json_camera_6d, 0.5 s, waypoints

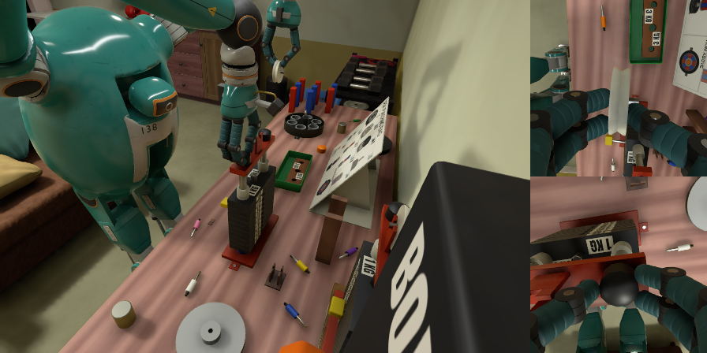R -45 -50 578, -2 78 63, -47 55 -69, 26, tips 0 -23 146, 12 20 147, -12 20 146. L 39 -321 787, -8 79 61, 92 29 -26, 9, tips 0 13 145, 12 -13 146, -12 -13 146. Base. Camera 623, 4 -80 -60
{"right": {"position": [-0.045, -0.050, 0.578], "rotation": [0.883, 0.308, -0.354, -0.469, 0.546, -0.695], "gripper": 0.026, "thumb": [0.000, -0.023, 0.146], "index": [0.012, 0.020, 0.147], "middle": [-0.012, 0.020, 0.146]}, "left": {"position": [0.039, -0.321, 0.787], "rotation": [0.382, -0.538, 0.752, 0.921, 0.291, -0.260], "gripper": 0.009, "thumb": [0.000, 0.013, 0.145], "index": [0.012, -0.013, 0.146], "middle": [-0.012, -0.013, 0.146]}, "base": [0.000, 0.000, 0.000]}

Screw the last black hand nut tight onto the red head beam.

{"right": {"position": [-0.045, -0.065, 0.568], "rotation": [0.828, -0.355, 0.433, 0.560, 0.519, -0.646], "gripper": 0.033, "thumb": [0.000, -0.026, 0.146], "index": [0.012, 0.024, 0.146], "middle": [-0.012, 0.024, 0.146]}, "left": {"position": [0.039, -0.321, 0.787], "rotation": [0.382, -0.538, 0.751, 0.921, 0.291, -0.260], "gripper": 0.000, "thumb": [0.000, -0.002, 0.138], "index": [0.012, -0.001, 0.142], "middle": [-0.012, -0.001, 0.141]}, "base": [0.000, 0.000, 0.000]}
